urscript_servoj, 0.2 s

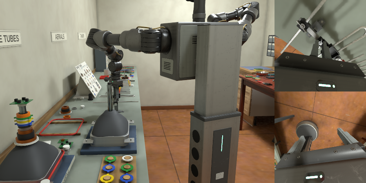R joints 137 52 -129 132 -73 20 156, 397 -357 313, 0 0 -100, 11 -99 1, 110. L joints 94 34 -120 91 -63 3 71, 545 301 100, 0 0 -100, 97 25 0, 12. Torso joints 755. Base. Camera -1028 754 516, 91 -35 -23, -36 -93 -2
servoj([2.3836, 0.9107, -2.2485, 2.2985, -1.2680, 0.3473, 2.7313]) # right
rq_move(0) # right
servoj([1.6481, 0.6000, -2.0907, 1.5960, -1.0922, 0.0503, 1.2425]) # left
rq_move(226) # left
set_torso([0.755])
set_base([0.000, 0.000, 0.0000])

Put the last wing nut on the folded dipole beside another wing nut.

servoj([2.3838, 0.9086, -2.2481, 2.2948, -1.2685, 0.3499, 2.7294]) # right
servoj([1.6867, 0.5795, -2.1755, 1.6041, -1.0249, 0.0786, 0.7909]) # left
rq_move(255) # left
set_base([0.000, 0.000, 0.0001])
